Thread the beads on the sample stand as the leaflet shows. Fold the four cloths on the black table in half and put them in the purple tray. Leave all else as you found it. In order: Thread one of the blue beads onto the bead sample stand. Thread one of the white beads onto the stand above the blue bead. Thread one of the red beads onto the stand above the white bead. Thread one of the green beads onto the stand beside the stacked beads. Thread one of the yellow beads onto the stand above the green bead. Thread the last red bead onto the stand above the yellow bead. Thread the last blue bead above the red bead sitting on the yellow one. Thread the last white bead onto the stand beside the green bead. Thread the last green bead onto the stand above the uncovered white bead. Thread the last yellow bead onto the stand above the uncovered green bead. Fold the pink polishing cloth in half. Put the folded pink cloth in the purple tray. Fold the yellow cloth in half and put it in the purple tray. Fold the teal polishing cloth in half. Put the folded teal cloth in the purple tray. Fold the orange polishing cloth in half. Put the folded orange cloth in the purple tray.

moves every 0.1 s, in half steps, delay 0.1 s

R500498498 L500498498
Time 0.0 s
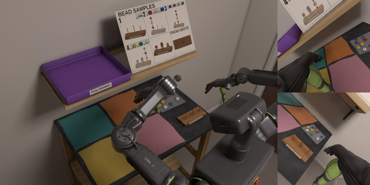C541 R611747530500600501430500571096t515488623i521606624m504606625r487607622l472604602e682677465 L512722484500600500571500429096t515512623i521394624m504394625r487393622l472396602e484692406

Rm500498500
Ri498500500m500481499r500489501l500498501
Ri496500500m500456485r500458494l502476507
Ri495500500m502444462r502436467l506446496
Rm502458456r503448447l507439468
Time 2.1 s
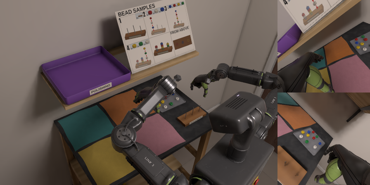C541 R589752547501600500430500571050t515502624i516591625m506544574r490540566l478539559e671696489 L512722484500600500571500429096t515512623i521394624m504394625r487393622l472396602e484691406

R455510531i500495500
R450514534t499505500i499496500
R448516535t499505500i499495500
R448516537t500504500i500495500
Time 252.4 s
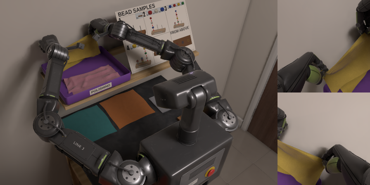C541 R444658542460581543450441564000t513554618i520560626m504561624r488555621l473557609e547659489 L400664514474581553540558429000t511456620i522453624m505441623r487453621l473451609e423670401

hold
hold
hold
hold
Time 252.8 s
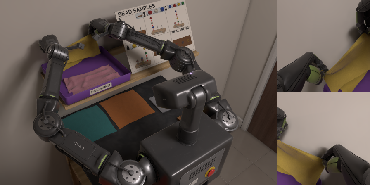C541 R444658542460581543450441564000t513554618i520560626m504561624r488555621l473557609e547659489 L400664514474581553540558429000t511456620i522453624m505441623r487453621l473451609e423670401

hold
hold
hold
hold
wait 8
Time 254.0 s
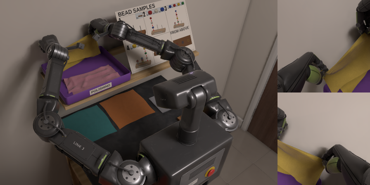C541 R444658542460581543450441564000t513554618i520560626m504561624r488555621l473557609e547659489 L400664514474581553540558429000t511456620i522453624m505441623r487453621l473451609e423670401

hold
hold
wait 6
R505494497498500498500 L504488497500500498500
R507488495 L507474495498500498500
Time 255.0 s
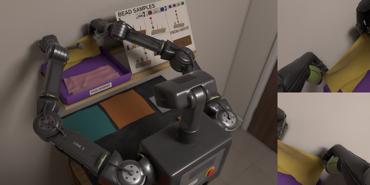C541 R444658542461581543450442564000t513554618i520560626m504561624r488555621l473557609e547659489 L400664514475581553540558429000t511456620i522453624m505441623r487453621l473451609e423670401

R510482490495502495500 L510458490493500497500
R513480485491500494500 L513450485491500496500
R516480478490500492500 L518454478489500494500
R521486473490500490500e497480486 L521466473486500493500
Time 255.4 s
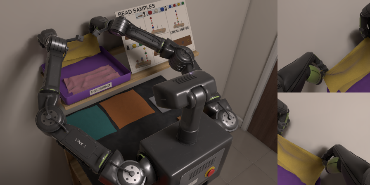C541 R446655539464585539448447567000t513554618i520560626m504561624r488555621l473557609e546657487 L402656512477585548542553426000t511456620i522453624m505441623r487453621l473451609e426664402

R526490466488500490500e507480493 L526476466486500493500
R529494462486500491500e512484498 L531482461484500493500
R534496455485500489500 L534486455484500491500
R537496450485500489500 L537488450484500491500
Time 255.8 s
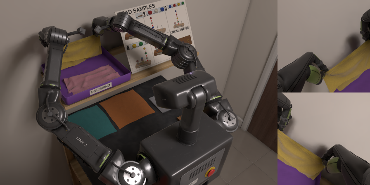C541 R451654531471591530444458572000t513555618i520560626m504561624r488555621l473557609e547652486 L407652504482591538545542421000t511456620i522453624m505441623r487453621l473451609e428659401

R538494447485500489500 L537490448484500491500
R538496447485500489500 L537492448484500491500
R537498450488500490500 L537494450486500493500t508475486
R536498454488500490500 L535496450486500493500
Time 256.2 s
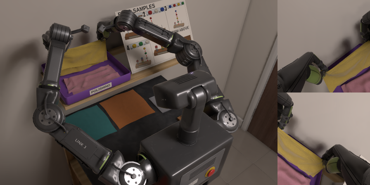C541 R459654519478595520441471575000t513555618i520560626m503561624r488555621l473557609e552649486 L415650492489596527548529417000t511456620i522453624m505441623r487453621l473451609e427655397

R534498455488500490500 L533498453486500493500
R534500455488500490500e513486495 L533498453486500493500
R536502454488500490500e516486497 L533500453486500493500
R536502454488500490500e512490498 L533500453486500493500
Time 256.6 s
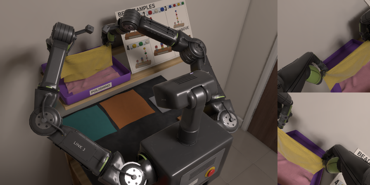C541 R466654509485598512440482578000t514555618i520560626m503561624r488555621l473557609e556647486 L422651481494598518549518415000t511456620i522453624m505441623r487453621l473451609e426653392

R532502457490500490500 L532500455489500494500
R529504462490500492500 L529502460489500494500
R523502471493500495500 L520502469491500496500
R517502482495500497500 L515502481495500497500
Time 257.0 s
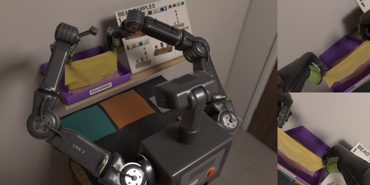C541 R472655500491600504439491579000t514555618i520560626m503561624r488555621l473557609e559645486 L428651472499600510550509414000t511456620i522453625m505441623r487453621l473451609e425652388

R511500492 L508500490
hold
R504498499
hold
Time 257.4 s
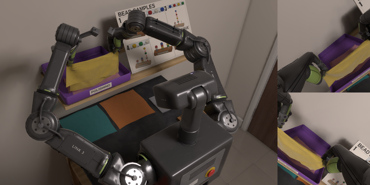C541 R473656498492600503439493579000t514555618i520560626m503561624r488555621l473557609e560645486 L430652470500600508550507414000t511456620i522453625m505441623r487453621l473451609e425652387

hold
hold
hold
hold
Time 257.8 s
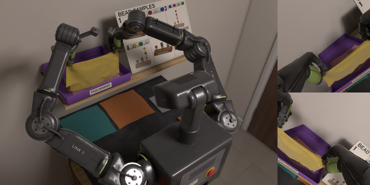C541 R473656498492600503439493579000t514555618i520560626m503561624r488555621l473557609e560645486 L430652470500600508550507414000t511456620i522453625m505441623r487453621l473451609e425652387

hold
hold
hold
hold
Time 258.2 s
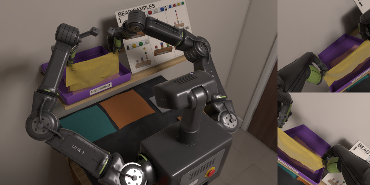C541 R473656498492600503439493579000t514555618i520560626m503561624r488555621l473557609e560645486 L430652470500600508550507414000t511456620i522453625m505441623r487453621l473451609e425652387

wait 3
R502502500 L502500500
R502506500 L502504500
R504512501 L502510500
R504514501 L502512500
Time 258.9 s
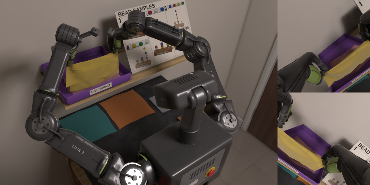C541 R473656498492600503439493579000t514555618i520560626m503561624r488555621l473557609e560645486 L430653470500600508550507414000t511455620i522453625m505441623r487453621l473451609e425653387

R502516502 L502514500
R500518502 L500516502
R499518506 L497516507
R496518511 L494514511
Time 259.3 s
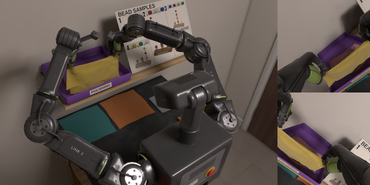C541 R473660498492600503439493579000t514555618i520560626m503561624r488555621l473557609e561647488 L429656471500600508550507414000t511456620i522453625m505441623r487453621l473451609e423655387

R496514511 L494514511
R498508509 L495514507
R501502504 L500514502
L505516497
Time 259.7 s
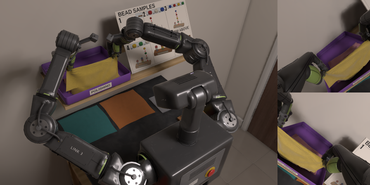C541 R471664501492600503439493579000t514555618i520560626m503561624r488555621l473557609e560649489 L428660473500600508550507414000t511456620i522453625m505441623r487453621l473451609e422657387

L507516493
R504498499 L507516493
L507518495e494504491
R504498501 L507518495
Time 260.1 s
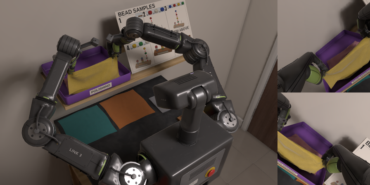C541 R471664501492600503439493579000t514555618i520560626m503561624r488555621l473557609e560649489 L428664472500600508550507414000t511455620i522453625m505441623r487453621l473451609e421659386

L507516495
R506498499 L505516497
R506498499 L504510497
L504506497
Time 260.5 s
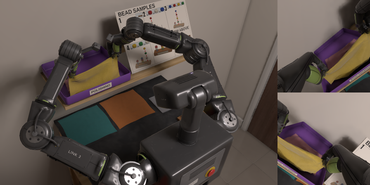C541 R472664501492600503439493579000t514555618i520560626m503561624r488555621l473557609e560649490 L429668472500600508550507414000t511455620i522453625m505441623r487453621l473451609e420660384

hold
hold
hold
hold
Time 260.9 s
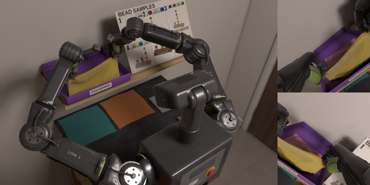C541 R472664501492600503439493579000t514555618i520560626m503561624r488555621l473557609e561649490 L429669471500600508550507414000t511455620i522453625m505441623r487453621l473451609e419661383

hold
R501500504 L502498502
R500504508 L499502504
R496508513 L494506511498502500500
R491510518498500498500 L493510516
R490514522 L491512518
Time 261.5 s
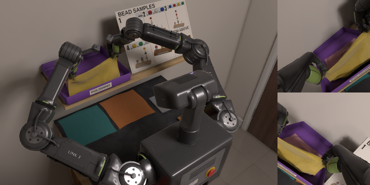C541 R471665502492600503439493579000t514555618i520560626m503561624r488555621l473557609e560650490 L429670473500600508549507413000t511455620i522453625m505441623r487453621l473451609e419661384

R488516523 L489512518498500500500
R490516522 L489512518498500498500
R490516522500500498500 L489512518
R491516524498500498500e485506497 L489512518
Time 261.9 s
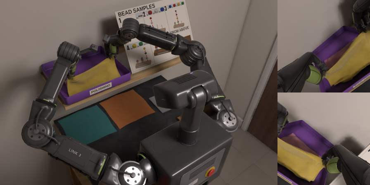C541 R468669507493600502438494579000t514555618i520560626m503561624r488555621l473557609e557652491 L426674477501600506549505413000t511455620i522453625m505441623r487453621l473451609e420662387

R488516523498500498500 L489514518498500500500
R490516522 L490514520496500499500
R490518522498502498500 L490512520
R490518522 L490514520498500498500
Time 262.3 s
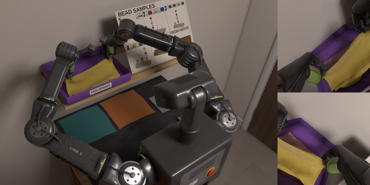C541 R465673512495600500438497579000t514555618i520560626m503562625r488555621l473557609e554654490 L423677481502600505549503413000t511455620i522453625m505441623r487453621l473451609e421664391

R490518522498500498500 L489514518498500498500
R490518522 L491514518
R490518520 L491514518498500500500
R490520520500500498500 L489514518498500498500
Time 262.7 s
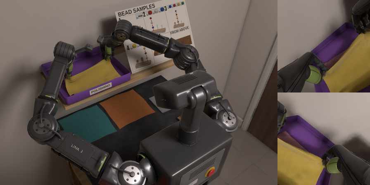C541 R462678517496600498438499579000t514555618i520560626m503562625r488555621l473557609e550657490 L420680486503600503549501413000t511455620i522453625m505441623r487453621l473451609e421665394

R492520520498500498500 L491514518
R493518518 L493514516498500500500
R493518516498500498500 L494512511498500500500
R496512511 L496508509498500498500
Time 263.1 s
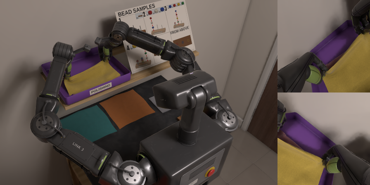C541 R459682522497600497438501579000t514555618i520560626m503562625r488555621l473557609e547660490 L418684490504600501549499413000t511455620i522453625m505441623r487453621l473451609e423666398

R499508506 L497504505
hold
hold
hold
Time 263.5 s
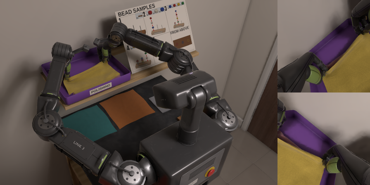C541 R458685523498600496438502579000t514555618i520560626m503562625r488555621l473557609e545661489 L417686491505600500549498413000t511455620i522453625m505441623r487453621l473451609e423667399

R504498499
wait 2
L500498502
R502496500 L499498504
R500496502 L496498509
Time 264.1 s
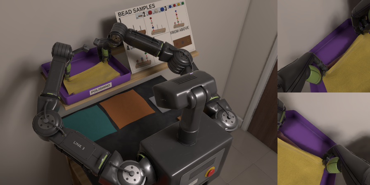C541 R458685523498600496438502579000t514555618i520560626m503562625r488555621l473557609e545661489 L417686492505600500550498413000t511455620i522453625m505441623r487453621l473451609e423667400

R501496504 L494498511
R501498504 L493496514502500502500
R501498504502500502500 L491496516
R501498504 L491496516
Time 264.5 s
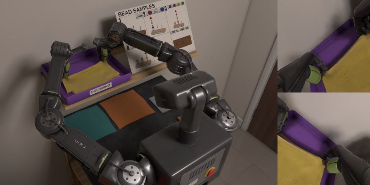C541 R457685524498600496438502579000t514555618i520560626m503562625r488555621l473557609e544661488 L415686494504600501550499413000t511455620i522453625m505441623r487453621l473451609e425667402

R501496504 L491496516
R498496502 L493496514
R498496502 L492498512
L494498509
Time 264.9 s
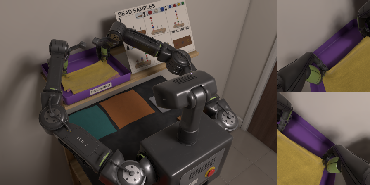C541 R456684526497600497439501579000t514555618i520560626m503562625r488555621l473557609e543661488 L412685498504600501550499413000t511455620i522453625m505441623r487453621l473451609e427666406

R502498500 L499496506502500502500
L502496502
hold
hold
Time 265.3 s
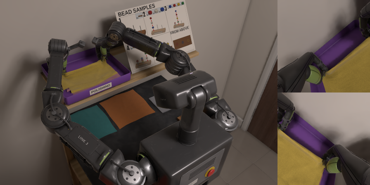C541 R456684526497600497438501579000t514555618i520560626m503562625r488555621l473557609e542662487 L411685500503600502550500413000t511455620i522453625m505441623r487453621l473451609e428666407

hold
L502498500
hold
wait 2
R504498499500500502500 L502498500
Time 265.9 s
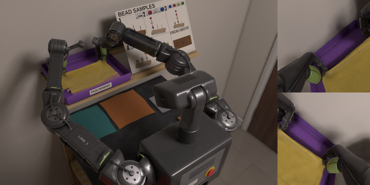C541 R456684526497600497438501579000t514555618i520560626m503562625r488555621l473557609e542662487 L411685500504600502550500413000t511455620i522453625m505441623r487453621l473451609e428666407

L500498502
R502500502502500502500 L498498509502500502500
R500500502 L496500511
R502500502502500502500 L494500511502500502500
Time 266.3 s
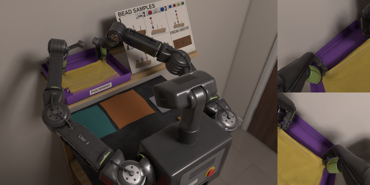C541 R455684526496600498438499579000t514555618i520560626m503562624r488555621l473557609e542662488 L410685501503600503550501413000t511455620i522453625m505441623r487453621l473451609e429666408

R502500502502500502500 L494500511502500502500
R502500502502500502500 L496498509502500502500
R502498500502500502500 L499498504502500502500
hold
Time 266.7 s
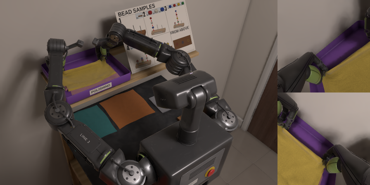C541 R455685527495600499438497579000t514555618i520560626m503562624r488555621l473557609e543662488 L408686504502600504549503413000t511455620i522453625m505441623r487453621l473451609e430667410

hold
hold
R504498499
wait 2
R505496497 L505494497
R507490493 L507490493
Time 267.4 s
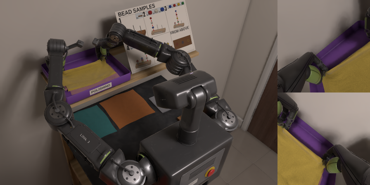C541 R455685527495600500438497579000t514555618i520560626m503562624r488555621l473557609e543662488 L408686504502600505549503413000t511455620i522453625m505441623r487453621l473451609e430667410

R510484490 L509484486
R511480485502500502500 L513478481502500502500
R513478485 L515474481
R513476485 L515474481
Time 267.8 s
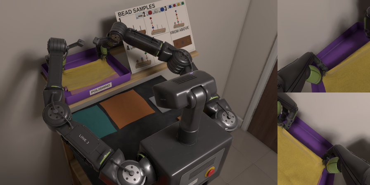C541 R456682526494600501438496579000t514555618i520560626m503561624r488555621l473557609e545661489 L409683502501600506549504413000t511455620i522453625m505441623r487453621l473451609e429666408

R513476483 L516474480
R515476483e509482496 L516476478
R515476483 L516476478
R515474483 L516474478
